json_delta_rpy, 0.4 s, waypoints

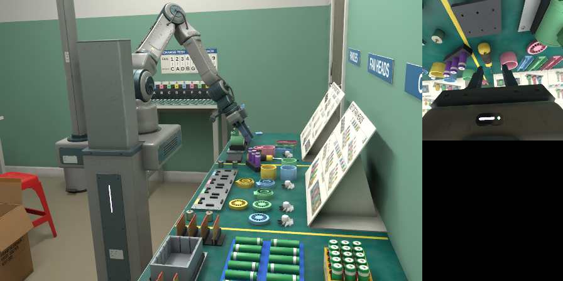R 297 -374 892, -1 -54 -84, 100 -2 0, 42. Base. Camera -1285 -548 1285, 95 20 -24, 20 -98 -4

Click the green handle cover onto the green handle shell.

{"arm": {"position": {"x": 70.5, "y": -24.1, "z": 82.3}, "rotation": {"roll": 6.0, "pitch": 0.0, "yaw": -1.7}}}
